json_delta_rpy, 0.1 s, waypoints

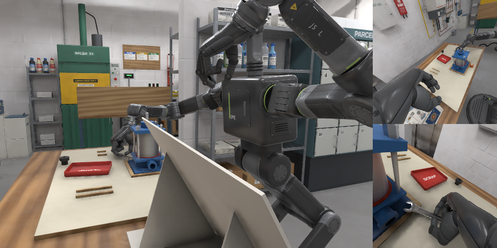R 510 -226 21, -8 27 -96, 96 27 -1, 2, tips 17 34 106, 18 57 109, 7 44 64, -10 42 58, -22 41 53. L 360 331 343, -22 -31 -93, -82 58 0, 14, tips 15 -32 125, 24 -62 125, 6 -61 125, -10 -40 66, -21 -39 59. Base. Camera 660 886 343, -36 -92 -16, -93 37 1

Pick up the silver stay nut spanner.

{"right": {"position": {"x": 0.3, "y": 4.0, "z": -4.0}, "grip": 0.01, "thumb": {"thumb_x": 0.7, "thumb_y": 2.9, "thumb_z": -1.9}, "index": {"index_x": 0.5, "index_y": -3.2, "index_z": -1.5}, "middle": {"middle_x": 0.0, "middle_y": 0.0, "middle_z": -0.1}, "ring": {"ring_x": 0.7, "ring_y": -0.6, "ring_z": -0.4}, "little": {"little_x": 0.4, "little_y": 0.0, "little_z": 0.0}}, "left": {"position": {"x": 0.3, "y": -0.3, "z": 0.7}, "thumb": {"thumb_x": 0.1, "thumb_y": 0.2, "thumb_z": 0.0}, "index": {"index_x": 0.0, "index_y": 0.1, "index_z": 0.0}, "middle": {"middle_x": 0.0, "middle_y": -0.2, "middle_z": 0.1}, "ring": {"ring_x": 0.0, "ring_y": 0.0, "ring_z": 0.1}, "little": {"little_x": 0.2, "little_y": 0.0, "little_z": 0.1}}, "base": {"forward": -0.1, "left": -0.4, "turn_left": 0.0}}
